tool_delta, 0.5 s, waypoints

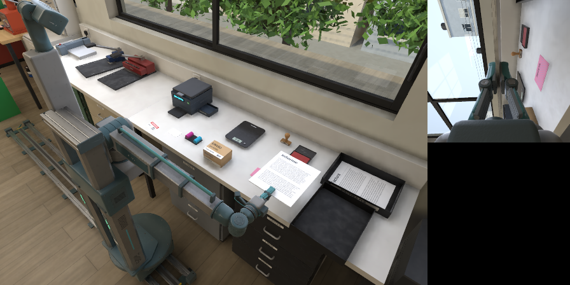R 242 937 754, 68 2 73, -1 100 -1, 3. Base. Camera 1101, 0 66 75, 100 1 0

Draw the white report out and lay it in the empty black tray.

R551500509496500500497
